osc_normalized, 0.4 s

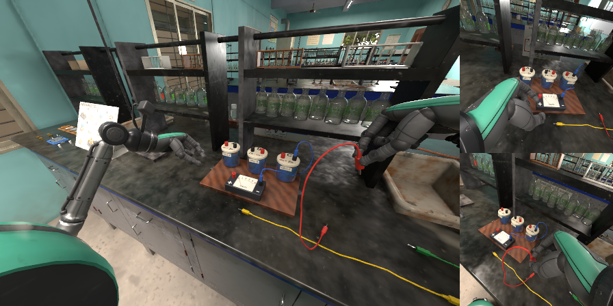R 441 -84 319, -9 39 -92, 97 24 1, 0, tips 16 36 124, 18 58 126, 7 45 63, -10 43 56, -22 41 51. L 432 297 222, 18 -69 -70, -97 -25 0, 16, tips 15 -25 124, 15 -69 126, 6 -44 74, -10 -40 66, -22 -39 60. Base. Head 25 28. Camera 119 38 485, 76 37 -53, 42 -91 -3

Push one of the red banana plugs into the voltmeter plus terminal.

[0.263, 0.467, -0.255, 0.111, 0.039, -0.013, 1.00, 0.008, -0.004, 0.005, 0.000, 0.000, 0.000, 0.000, 0.000, 0.000, 0.000, 0.000, 0.000, 0.000, 0.000, 0.000, 0.000, 0.000, 0.000, 0.000, 0.000, 0.000, 0.67, 0.000, 0.000, 0.000, 0.000, 0.000, 0.000, 0.000, 0.000, 0.000, 0.000, 0.000, 0.000, 0.000, 0.000, 0.000, 0.000, 0.000, 0.000, 0.000, 0.000]
